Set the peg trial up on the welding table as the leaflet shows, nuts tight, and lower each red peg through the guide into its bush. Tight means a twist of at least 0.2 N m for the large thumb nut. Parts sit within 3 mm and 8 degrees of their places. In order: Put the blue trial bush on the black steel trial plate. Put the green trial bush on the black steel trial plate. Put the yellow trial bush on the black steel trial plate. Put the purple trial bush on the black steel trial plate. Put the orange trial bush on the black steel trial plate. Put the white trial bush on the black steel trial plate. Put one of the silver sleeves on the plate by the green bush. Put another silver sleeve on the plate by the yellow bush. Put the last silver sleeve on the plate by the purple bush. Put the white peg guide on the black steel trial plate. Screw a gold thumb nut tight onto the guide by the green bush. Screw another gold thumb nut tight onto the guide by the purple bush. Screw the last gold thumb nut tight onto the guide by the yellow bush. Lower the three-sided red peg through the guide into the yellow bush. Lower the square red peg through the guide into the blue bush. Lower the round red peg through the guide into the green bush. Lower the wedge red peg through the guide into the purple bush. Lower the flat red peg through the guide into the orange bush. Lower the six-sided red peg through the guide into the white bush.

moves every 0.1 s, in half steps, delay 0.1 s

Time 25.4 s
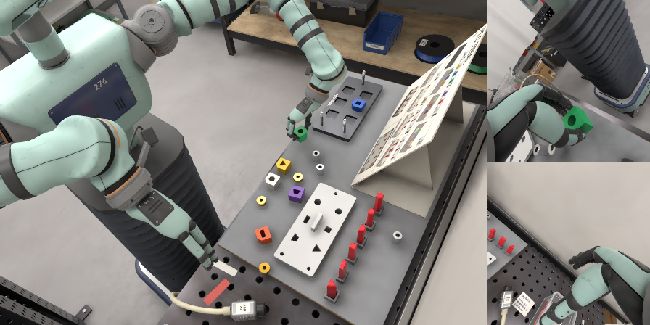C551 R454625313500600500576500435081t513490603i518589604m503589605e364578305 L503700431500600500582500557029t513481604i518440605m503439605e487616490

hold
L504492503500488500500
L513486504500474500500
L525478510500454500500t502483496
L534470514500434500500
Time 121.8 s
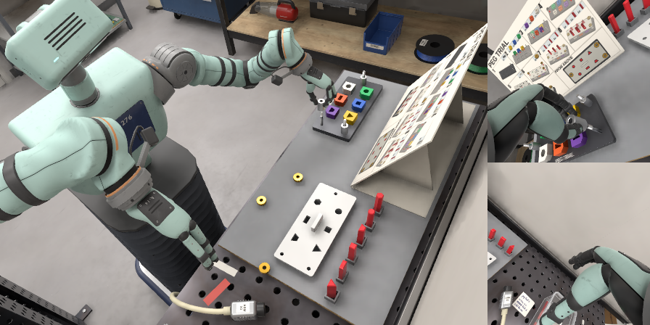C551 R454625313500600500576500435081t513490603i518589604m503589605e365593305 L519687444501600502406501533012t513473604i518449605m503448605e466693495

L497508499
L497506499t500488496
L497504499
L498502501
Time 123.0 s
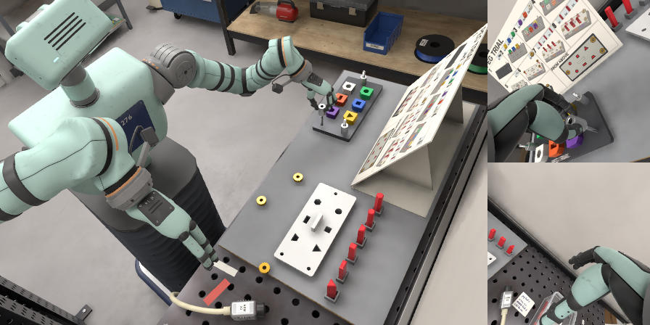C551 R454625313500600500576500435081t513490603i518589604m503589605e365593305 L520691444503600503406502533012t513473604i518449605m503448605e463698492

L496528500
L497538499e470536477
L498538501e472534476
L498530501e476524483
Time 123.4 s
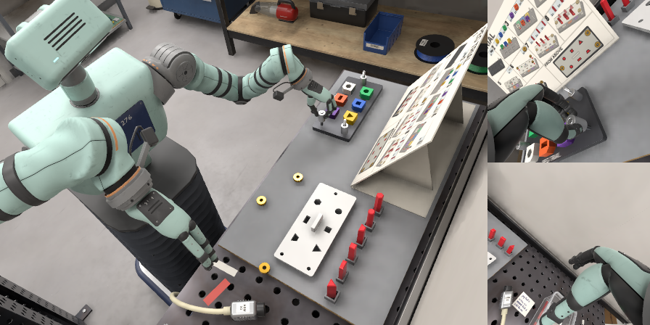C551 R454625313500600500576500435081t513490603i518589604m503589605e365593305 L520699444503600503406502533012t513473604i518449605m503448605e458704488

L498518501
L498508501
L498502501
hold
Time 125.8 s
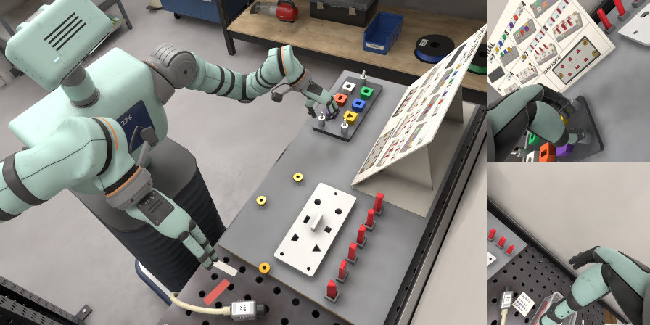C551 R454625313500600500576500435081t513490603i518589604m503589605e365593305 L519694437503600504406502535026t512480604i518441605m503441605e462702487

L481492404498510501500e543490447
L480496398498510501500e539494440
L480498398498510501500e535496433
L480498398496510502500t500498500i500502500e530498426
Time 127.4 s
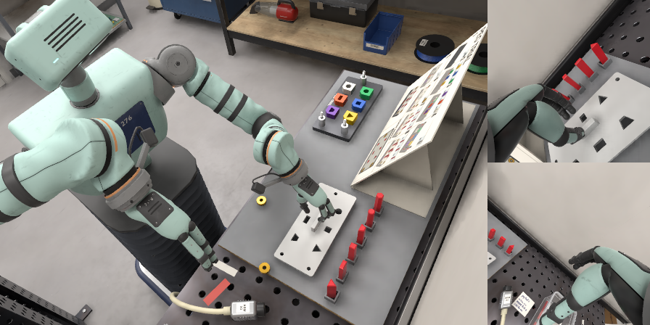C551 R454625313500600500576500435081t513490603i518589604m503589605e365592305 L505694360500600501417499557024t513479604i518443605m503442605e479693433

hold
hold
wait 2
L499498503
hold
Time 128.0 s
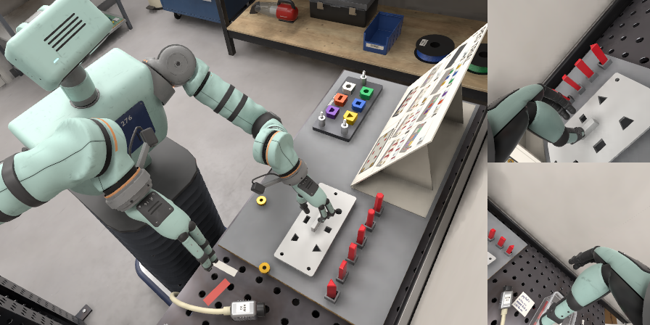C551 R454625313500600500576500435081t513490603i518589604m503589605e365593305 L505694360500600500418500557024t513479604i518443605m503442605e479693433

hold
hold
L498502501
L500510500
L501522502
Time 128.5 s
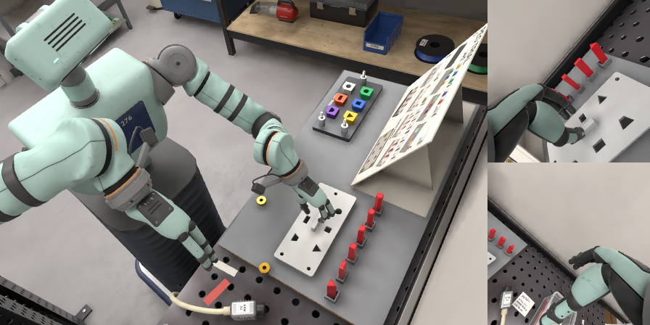C551 R454625313500600500576500435081t513490603i518589604m503589605e365592305 L505695360500600500418500557024t513479604i518443605m503442605e479693433

L501530502
L498532501
L498530501t500498500i500503500m500502500
L498520501t500499500i500501500m501500500
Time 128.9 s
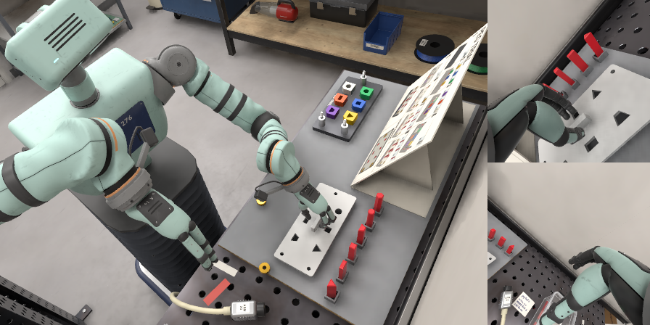C551 R454625313500600500576500435081t513490603i518589604m503589605e365593305 L506702360500600500418500557024t513479604i518443605m503442605e478696436

L499512503t500494499i500504499m500501500
Lt500497500i500502500m500503500
L498498501i500502500m500501500
Lt500501501m500501501
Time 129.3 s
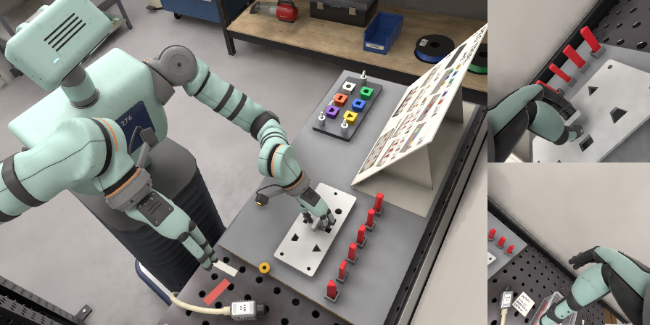C551 R454625313500600500576500435081t513490603i518589604m503589605e365593305 L506705360500600500418500557017t513475604i518446605m503445605e477697438

Lt500497500i500504500m500504500
Lt500496500i500504500
Lt500495500i500505500m500505500
Lt500496500i500505500m500505500
Lt500496500i500503500m500505500
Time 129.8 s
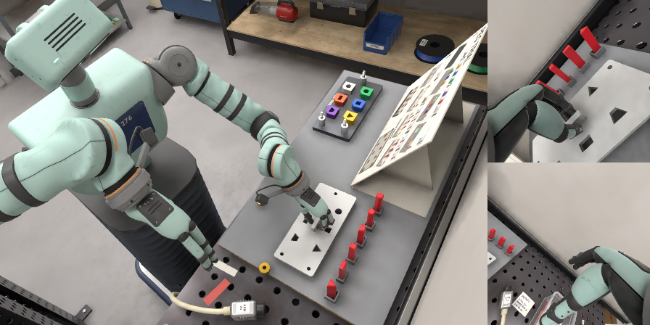C551 R454625313500600500576500435081t513490603i518589604m503589605e365593305 L506705360500600500418500557010t513472604i518450605m503449605e477697438

Lt500499500i500500499m500505500
L496494502t500497499i500503499m500501499
L496490502t501493497i499506498m500502498
L497478504t501491497
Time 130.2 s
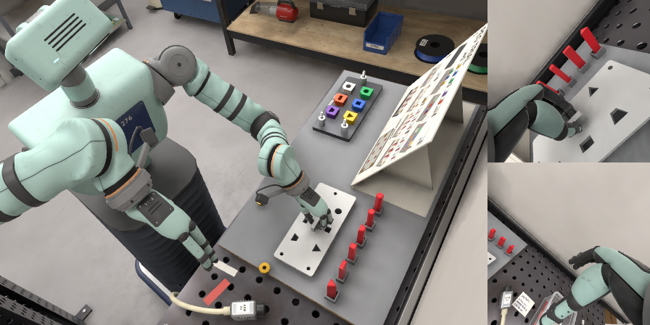C551 R454625313500600500576500435081t513490603i518589604m503589605e365593305 L506705360500600500418500557008t513471605i518451605m503451606e477697438

L498464501i499506498m500503499
L498458501
L498456501
L498466501
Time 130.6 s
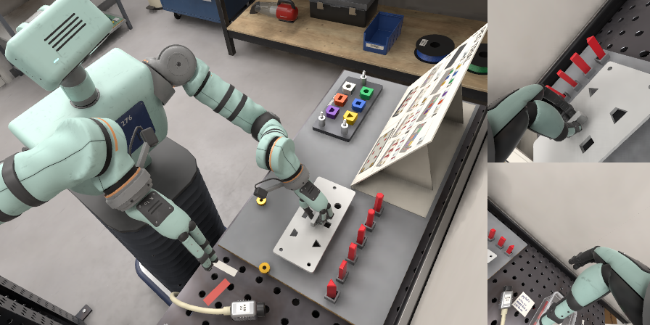C551 R454625313500600500576500435081t513490603i518589604m503589605e365592305 L506698360500600500418500557006t513470604i517452605m503452605e478695435

hold
hold
hold
L497484504
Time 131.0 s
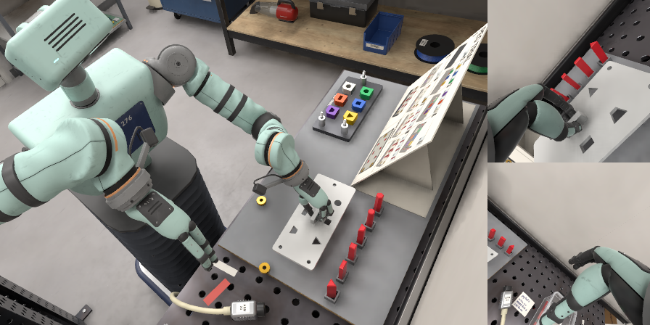C551 R454625313500600500576500435081t513490603i518589604m503589605e365592305 L506695360500600500418500557006t513470604i517452605m503452605e479694434

L499474507
L506468526
L515468548
L525478575
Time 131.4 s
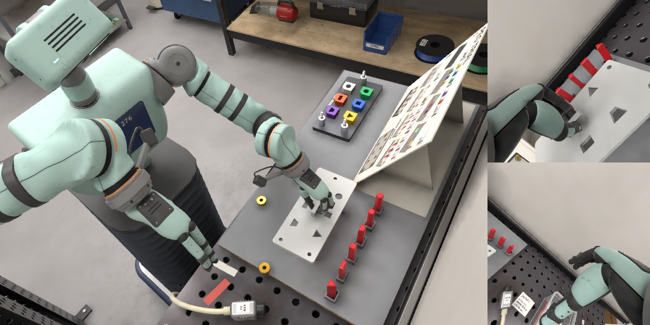C551 R454625312500600500576500435081t513490603i518589604m503589605e365592305 L507690364500600500418500557006t513470604i517452605m503452605e480693434

L532488594
L535492604
L536494605
L536494605
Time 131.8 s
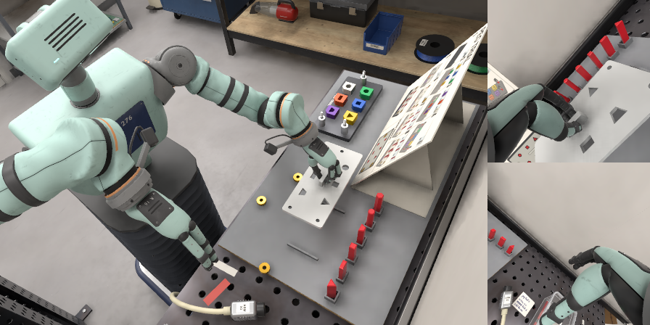C551 R454625313500600500576500435081t513490603i518589604m503589605e365593305 L515688384500600499418501557006t513470604i517452605m503452605e482694448

L536494605e491504574
L535494604e486506565
L535496604t500492497e482502563
L535496604e482500558
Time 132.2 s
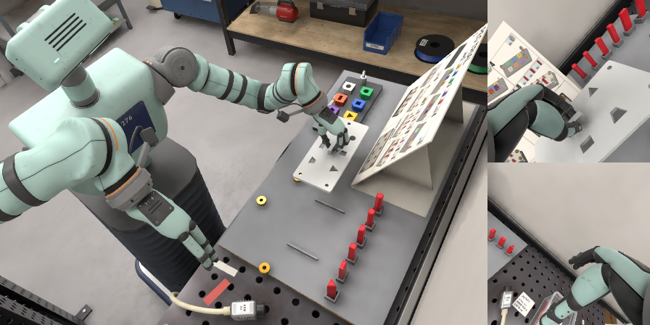C551 R454625313500600500576500435081t513490603i518589604m503589605e365593305 L523688407500600499418501557006t513470604i517452605m503452605e480695466

L535494604e483500551
L535494604e484500544
L535494604e485496537
L535494604e487496531
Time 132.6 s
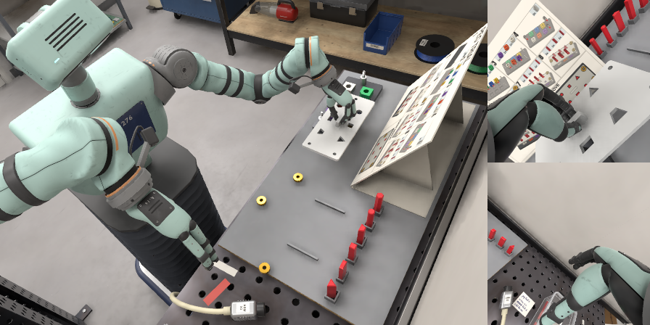C551 R454625313500600500576500435081t513490603i518589604m503589605e365593305 L531688430500600499418501557006t512470604i517452605m503452605e475696478

L534494602e491494527
L532494598e495490525
L530494590e498488519
L523496567e501490511
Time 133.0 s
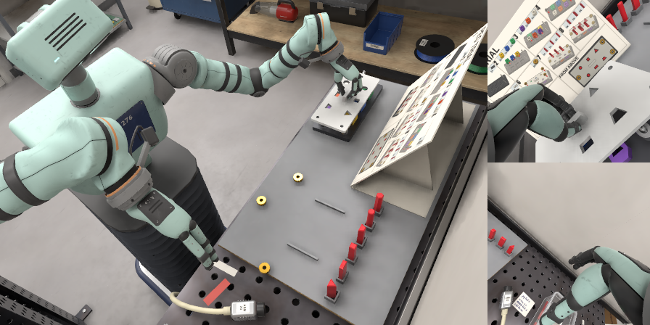C551 R454625313500600500576500435081t513490603i518589604m503589605e365593305 L539687453500600499418500557006t512470604i517452605m503452605e472694485

L513496543e504494504
L504494521
hold
hold
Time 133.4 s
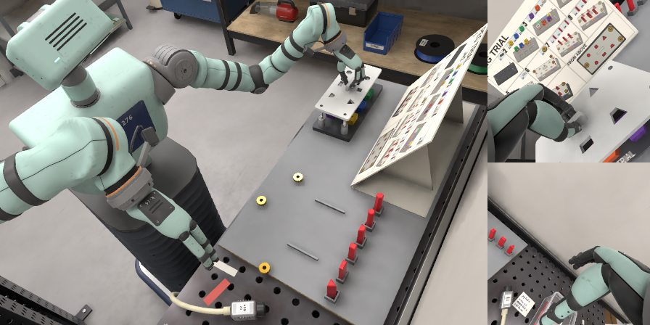C551 R454625313500600500576500435081t513490603i518589604m503589605e365593305 L542687461500600500418500557006t512470604i517452605m503452605e473693487

hold
hold
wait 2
L496494497
hold
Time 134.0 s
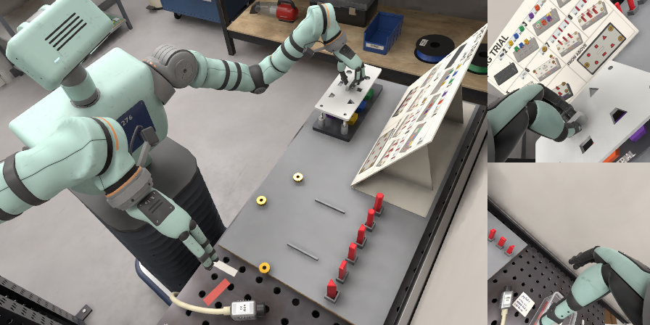C551 R454625313500600500576500435081t513490603i518589604m503589605e365593305 L542687461500600500418500557006t512470604i517452605m503451605e473693487

Lt500493498m501503498
hold
hold
L496498500498500492500
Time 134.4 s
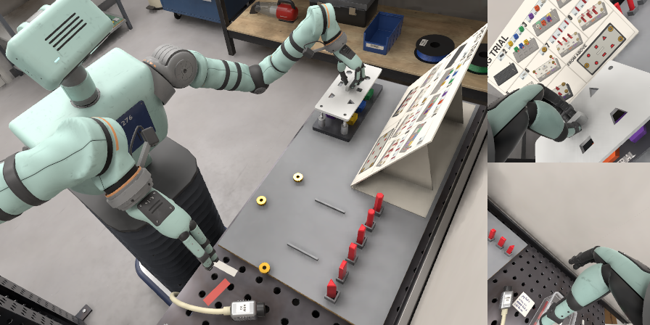C551 R454625313500600500576500435081t513490603i518589604m503589605e365593305 L542687461500600500418500557006t512471604i517452605m504452605e473693487

L495500498497502486500
L495502498499502489500
L495504498
hold
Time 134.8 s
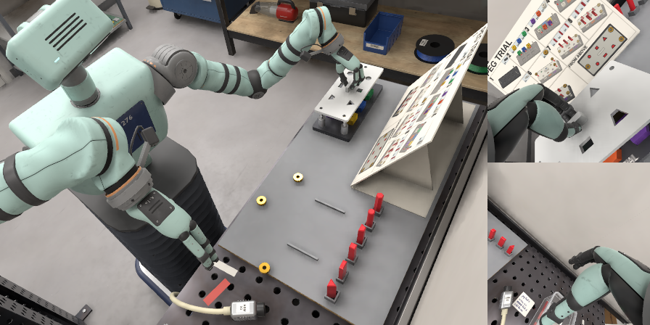C551 R454625313500600500576500435081t513490603i518589604m503589605e365593305 L542688460507600499418506557006t512471604i517452605m504452605e470697485

hold
hold
L498496501499496503500
L498496501497494504500
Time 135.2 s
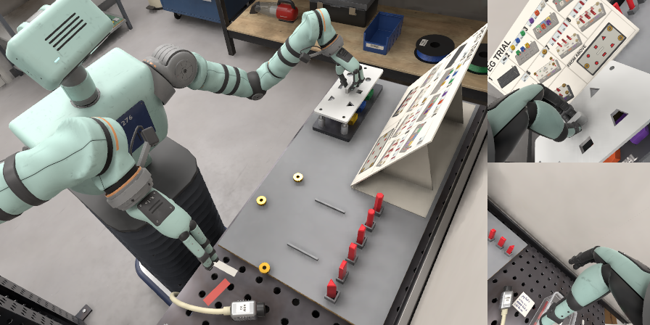C551 R454625313500600500576500435081t513490603i518589604m503589605e365593305 L542689460507600499418507557006t512471604i517452605m504452605e470697485

hold
hold
L497494499503500501500
L497496499
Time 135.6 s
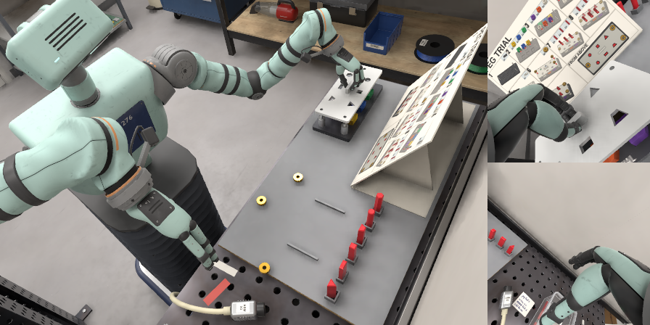C551 R454625313500600500576500435081t513490603i518589604m503589605e365593305 L542689460505600498417506555006t512471604i517452605m504452605e470697485

L497498499
L497500499
L496500500
L496500502
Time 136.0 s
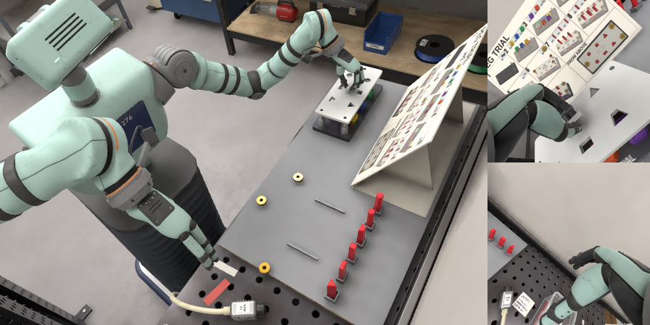C551 R454625313500600500576500435081t513490603i518589604m503589605e365593305 L542690460505600499417505555006t512471604i517452605m504452605e470697485

L498502501
L497502499
hold
hold
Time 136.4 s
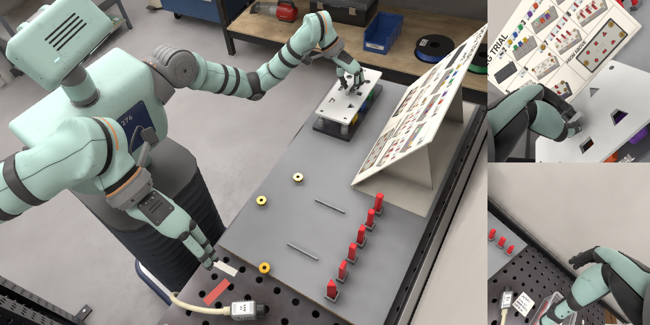C551 R454625313500600500576500435081t513490603i518589604m503589605e365593305 L542691460505600499417505555006t512471604i517452605m504452605e469698484

L496496500
hold
hold
L497498499
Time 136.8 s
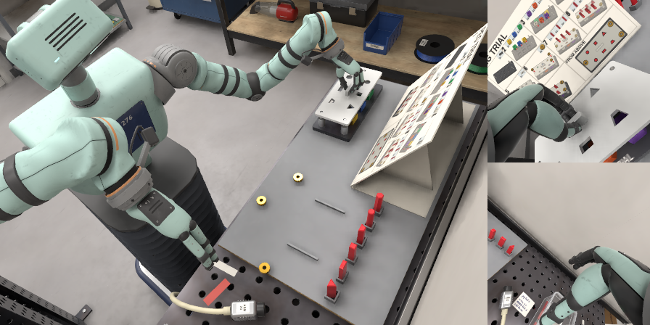C551 R454625313500600500576500435081t513490603i518589604m503589605e365593305 L542692460505600499417505555006t512471604i517452605m504452605e469698484

L497502499
L497504499
L496506500
L496506500t501492498i500505499e497510486
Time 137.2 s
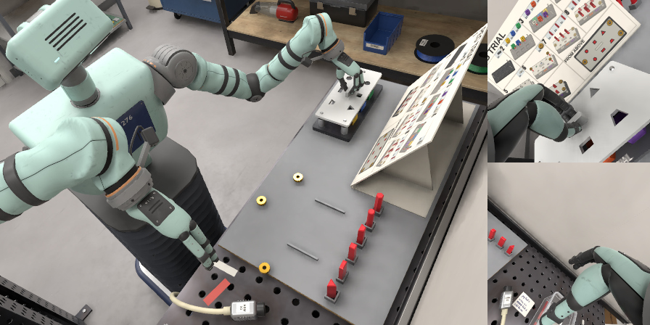C551 R454625313500600500576500435081t513490603i518589604m503589605e365593305 L542693460505600499417505555006t512471604i517452605m504452605e469699484

L498506501e498508487
L497504499
L497500499
hold
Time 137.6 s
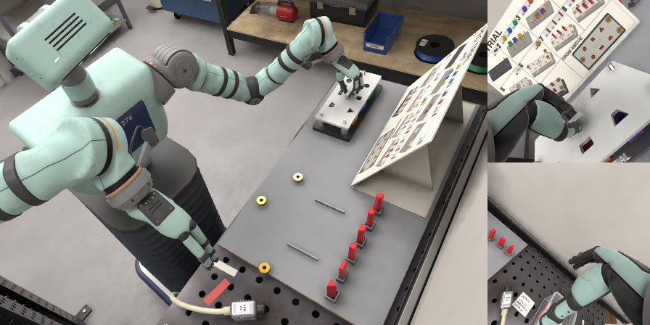C551 R454625313500600500576500435081t513490603i518589604m503589605e365593305 L542695460505600499417505555006t512471604i518452606m504452605e468700482

hold
Lt501496499i500502499m500501500
Lt500501500i500501500m500501500
Li500499500m500499500
Lt500502500i500498500m500498500
L496498500t500502500i500497500m500497500
Lt500503500i500497500m500497500
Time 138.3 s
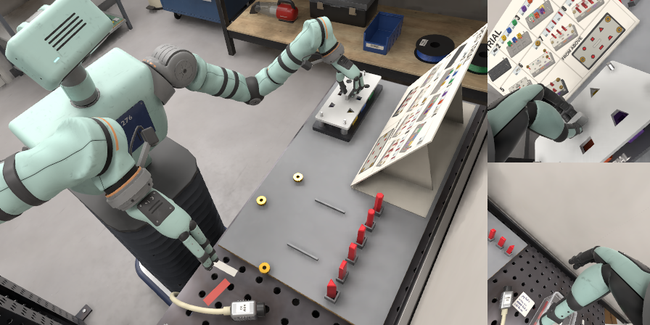C551 R454625313500600500576500435081t513490603i518589604m503589605e365593305 L542696460505600499417505555010t512473605i518451606m504450605e468700482

Li500495500m500497500
hold
Lm500498500
hold
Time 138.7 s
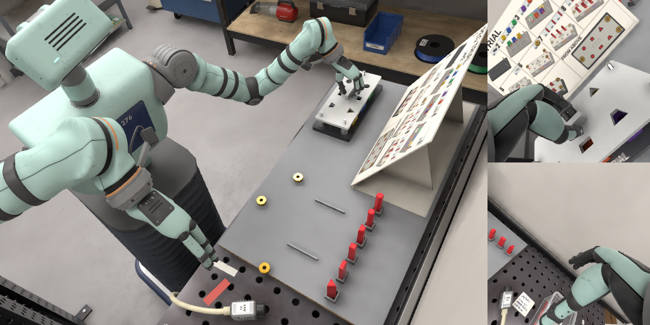C551 R454625313500600500576500435081t513490603i518589604m503589605e365593305 L542696460505600499417505555016t512475605i518446606m504447605e467700482

hold
L498494501
L498488501
L497476499
L492464493500498500500
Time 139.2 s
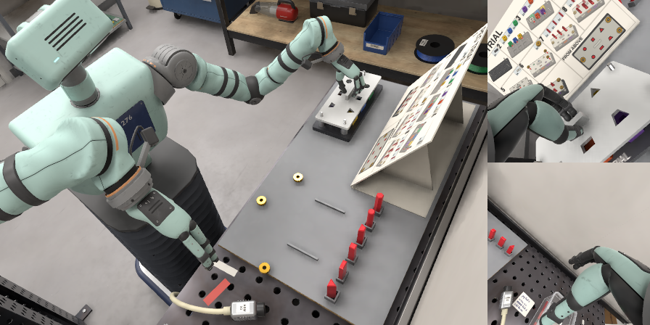C551 R454625313500600500576500435081t513490603i518589604m503589605e365593305 L542694460505600499417505555017t512475605i518445606m504446605e468700483

L484456481500496500500
L470464464500490500500e506492504
L454486440498484501500e495508494
L444502425499480503500e488516490
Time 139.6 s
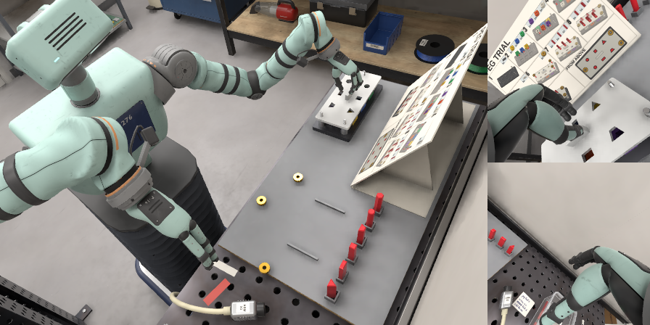C551 R454625313500600500576500435081t513490603i518589604m503589605e365593305 L538688454505600499414504550017t512475605i518445606m504446605e470697485

L438510417499478503500e490516489
L436514414499478503500t500505500i500496500m500495500e495512485
L436514414499478503500t500511500i500490500m500489500e503508483
L436514414497478504500i500490500
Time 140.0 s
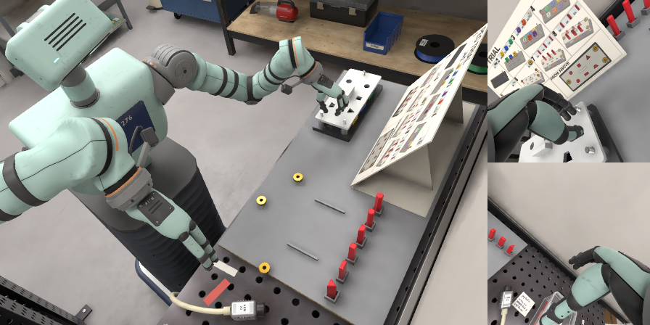C551 R454625313500600500576500435081t513490603i518589604m503589605e365593305 L524691436503600501406503535022t512478605i518443606m504444605e467700483

L436514414497478504500e531472500
L437512411499478503500e558436513
L435514412497478504500e580408502
L437514415497478504500e589394477
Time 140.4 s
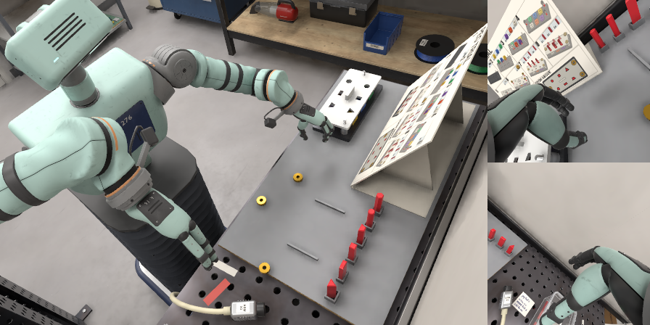C551 R454625313500600500576500435081t513490603i518589604m503589605e365592305 L510695416502600501402502518039t512486605i518435606m504435605e475693483

L440512421498478505500e586390448
L449508436499482503500e567408437
L465504457499488503500e542436445
L478500475499492503500e523464466
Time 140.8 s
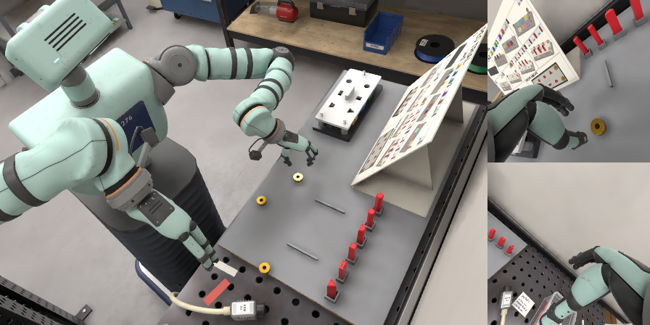C551 R454625313500600500576500435081t513490603i518589604m503589605e365593305 L499698401501600501400501503039t512486605i518435606m504435605e492670474

Le508486485
hold
hold
hold
